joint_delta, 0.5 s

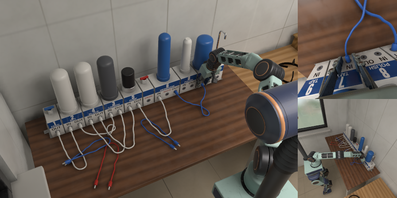R joints 35 68 39 64 -45 43 6, 728 -171 55, 31 0 -95, -2 100 0, 37. Torso joints 407. Base. Camera -316 605 1298, 62 -26 -74, -39 -92 -1

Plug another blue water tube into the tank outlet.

R530425512602507481502499 B500500500
